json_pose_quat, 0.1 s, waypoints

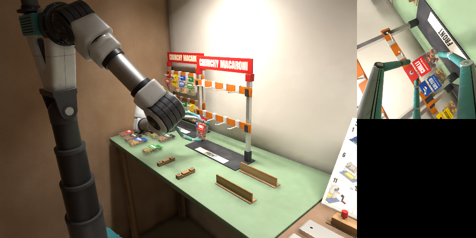R 515 -297 150, 78 -50 -36, 29 81 -51, 69, tips 0 -26 200, 64 37 199, -20 12 198. Base. Camera -374 -1014 572, 67 67 -32, 69 -72 -6
{"arm": {"position": [0.515, -0.297, 0.150], "rotation": [0.473, -0.002, 0.826, -0.306], "gripper": 0.069, "thumb": [0.000, -0.026, 0.200], "index": [0.064, 0.037, 0.199], "middle": [-0.020, 0.012, 0.198]}, "base": [0.000, 0.000, 0.000]}

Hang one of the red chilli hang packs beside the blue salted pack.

{"arm": {"position": [0.523, -0.299, 0.144], "rotation": [0.488, 0.006, 0.816, -0.311], "gripper": 0.054, "thumb": [0.000, -0.024, 0.199], "index": [0.058, 0.033, 0.200], "middle": [-0.019, 0.011, 0.198]}}
